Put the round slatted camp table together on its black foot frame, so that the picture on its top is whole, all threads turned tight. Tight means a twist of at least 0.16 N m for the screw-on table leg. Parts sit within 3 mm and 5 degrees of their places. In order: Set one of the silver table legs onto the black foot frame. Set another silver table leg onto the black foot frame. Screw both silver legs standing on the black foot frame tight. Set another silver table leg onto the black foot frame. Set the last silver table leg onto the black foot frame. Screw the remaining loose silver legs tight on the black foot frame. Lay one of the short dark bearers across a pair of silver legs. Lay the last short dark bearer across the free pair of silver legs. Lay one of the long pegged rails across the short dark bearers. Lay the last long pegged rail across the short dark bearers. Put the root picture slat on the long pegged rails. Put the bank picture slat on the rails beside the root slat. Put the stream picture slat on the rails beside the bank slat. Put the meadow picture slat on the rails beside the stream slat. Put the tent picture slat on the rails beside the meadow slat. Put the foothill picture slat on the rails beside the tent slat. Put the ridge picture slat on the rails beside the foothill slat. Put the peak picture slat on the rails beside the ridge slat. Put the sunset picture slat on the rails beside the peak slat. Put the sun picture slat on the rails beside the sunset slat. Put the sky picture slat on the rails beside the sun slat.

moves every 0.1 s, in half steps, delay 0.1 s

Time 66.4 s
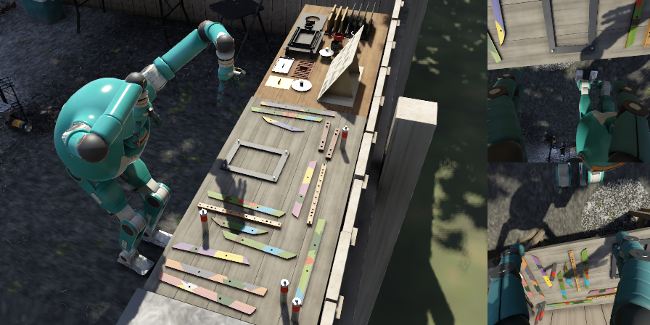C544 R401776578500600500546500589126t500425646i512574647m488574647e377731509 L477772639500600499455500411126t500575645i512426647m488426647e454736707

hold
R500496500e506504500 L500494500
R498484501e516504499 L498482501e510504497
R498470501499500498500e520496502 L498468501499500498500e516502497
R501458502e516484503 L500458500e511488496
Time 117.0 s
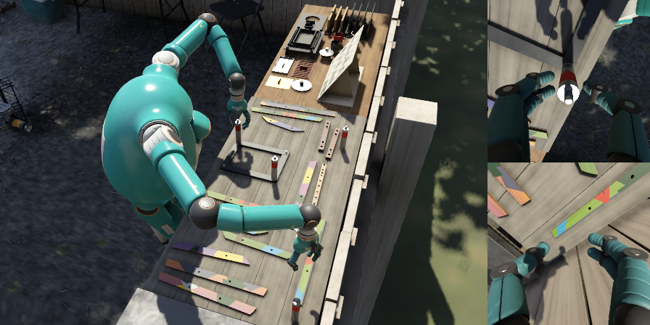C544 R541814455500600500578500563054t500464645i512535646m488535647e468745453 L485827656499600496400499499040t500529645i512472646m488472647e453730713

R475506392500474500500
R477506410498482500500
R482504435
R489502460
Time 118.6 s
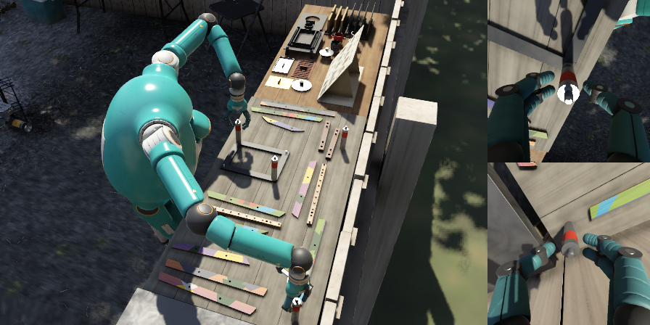C544 R533827429500600500566500575035t500474645i512526646m488526646e465750452 L485827656499600496400499499040t500529645i512472646m488472647e453730713

R500516500t500498501i500501501m500501500
hold
hold
Ri500501500
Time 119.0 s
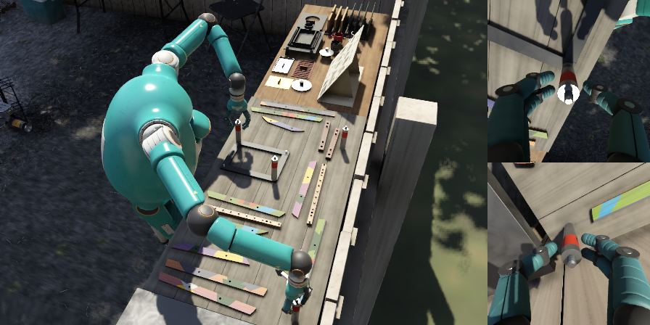C544 R533830429500600500566500575035t500474645i512526647m488526646e465752452 L485827656499600496400499499040t500529645i512472646m488472647e453730713

Rt500501500i500499500m500500501
Rt500509500i500490500m500491500
Rt500512500i500488500m500488500
Rt500512500i500487500m500487500
Rt500504499i500496499m500496499
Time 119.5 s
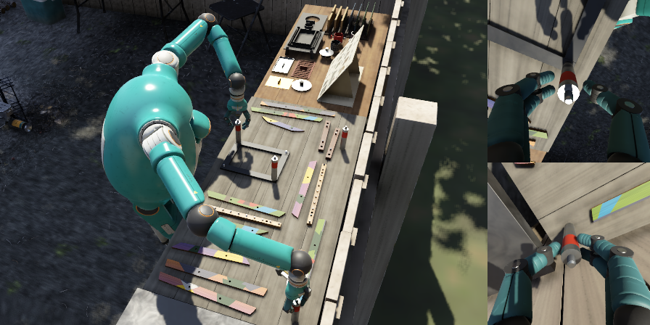C544 R533830429500600500566500575019t500482646i512518647m488518647e465752452 L485827656499600496400499499040t500529645i512472646m488472647e453730713

Rt500514493i500490495m500489495
Rt500525486i500481491m500481491
Rt500530483i500477489m500476489
Rm500476489
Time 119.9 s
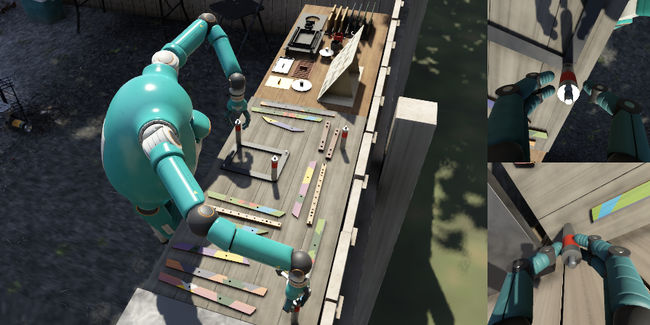C544 R533830429500600500566500575014t500485644i512515646m488517646e465752452 L485827656499600496400499499040t500529645i512472646m488472647e453730713

Rt500529483i500477489m500474488
hold
Lt500501500i500498500m500498500
R502482502 L500484500t500507500i500492500m500492500
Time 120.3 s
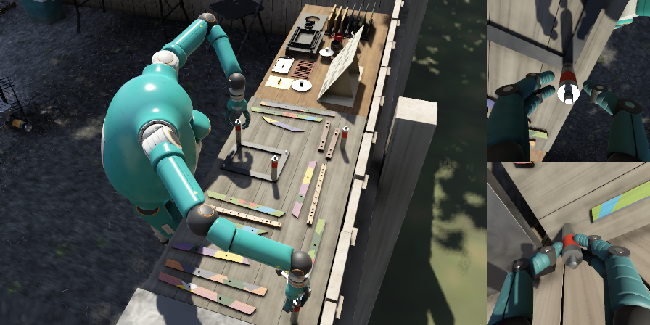C544 R533830429500600500566500575013t500486644i512515646m488517646e465752452 L485827656499600496400499499040t500529645i512472646m488472647e453730713

R501456506 L500456500
R509438527 L503426504
R517432559 L508406513
R522438583 L530410534502500500500
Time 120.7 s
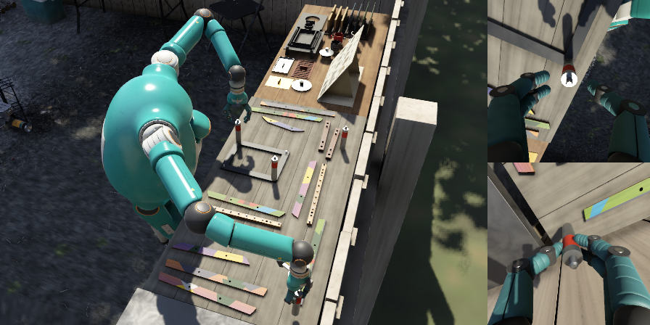C544 R535820433500600500566500575013t500486644i512515646m488517646e464747451 L486815657499600496400499499053t500536645i512465646m488465647e449725714

R524448600 L553432559504500500500
R521458609 L565452575504500500500
R514458611 L569464579504500499500
R506456612e517486508 L558474566504500499500
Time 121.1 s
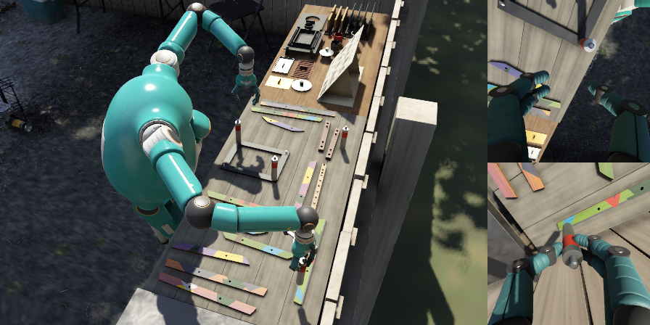C544 R539809456500600499566500575013t500486644i512515646m488517646e465742452 L497801671499600498400499499054t500536645i512465646m488465646e442719715

R502456611e519486510 L542482548e506490497
R494456610502500502500 L527488530
R488456609
R480454608
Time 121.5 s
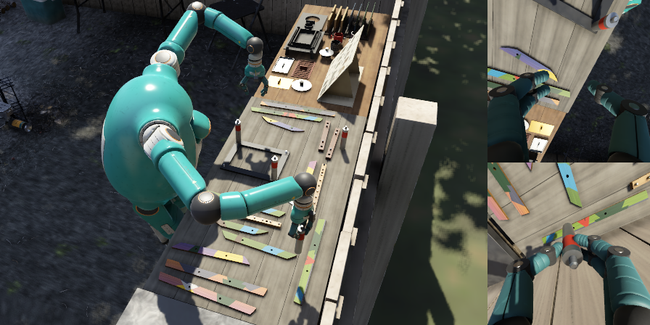C544 R539800480500600499566501575013t500486644i512515646m488517646e469740454 L505797680500600499400500499054t500536645i512464646m488465646e443718715

R473454605
R467456607
R461456604
R455456603
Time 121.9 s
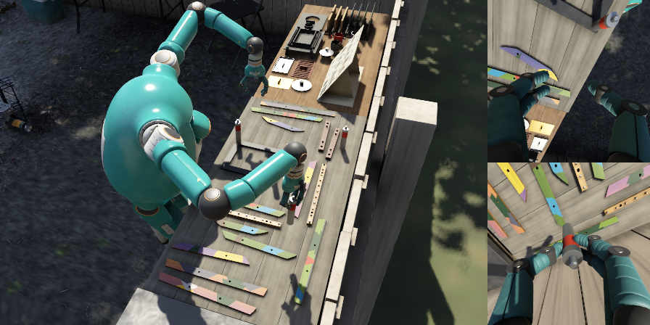C544 R532790504500600499566500575013t500486644i512515646m488517646e474740457 L505797680500600500400500499054t500536645i512464646m488465646e443718715

R449458598
R444460592t500528484m500473487e535492529
R443462586e534488531
R451470570e531486528
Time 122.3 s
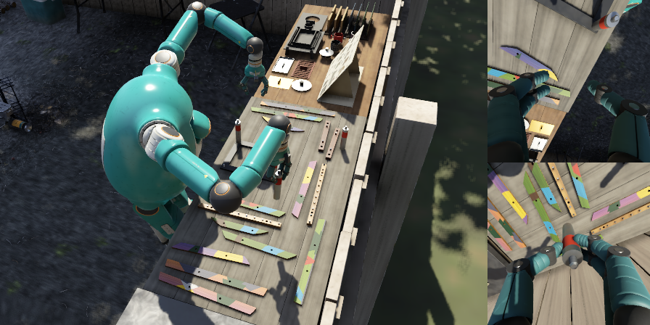C544 R521781525501600499567500575013t500486644i512515646m488517646e482739463 L505797680500600500400500499054t500536645i512464646m488465646e443718715

R464478550e520478521
R476486529e511480511
Re503490504
L500502500
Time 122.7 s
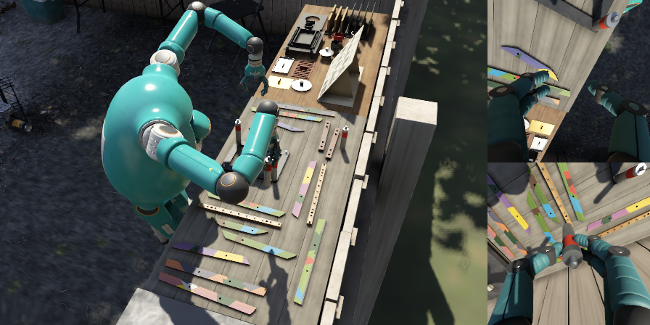C544 R514777535500600500567500575013t500486644i512515646m488517646e487735468 L505797680500600500400500499054t500536645i512464646m488465646e443718715

hold
hold
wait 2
B500502498
B499505493
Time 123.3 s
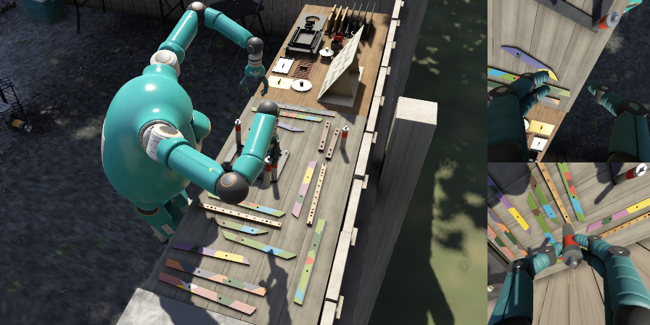C544 R514777535500600500567500575013t500486644i512515646m488517646e487735468 L505797680500600500400500499054t500536645i512464646m488465646e443718715

B498508489
B497511485
B497513481
B497516476
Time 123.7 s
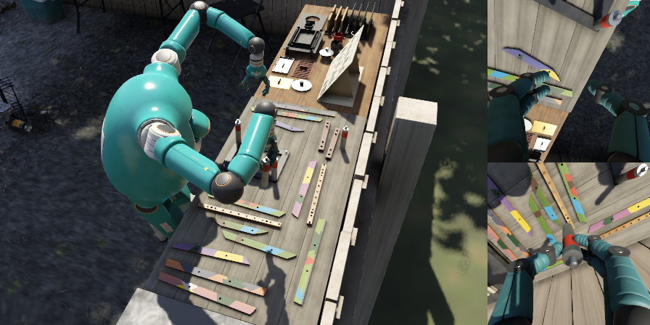C544 R511777534500600500569500572013t500486644i512515646m488517646e482735469 L507797680500600500400500502054t500536645i512464646m488465646e446718717

B496520472
B495522469
B495524465
B495527462
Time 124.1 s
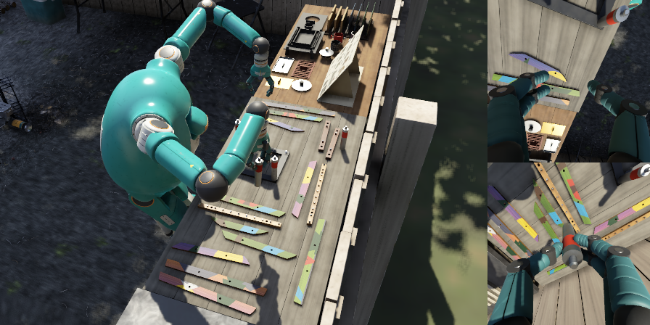C544 R504777534500600500575500566013t500486644i512515646m488517646e470735471 L512797680500600500401500511054t500536645i512464646m488465646e455718721

B495529459
B494531456
B494533454
B493534451
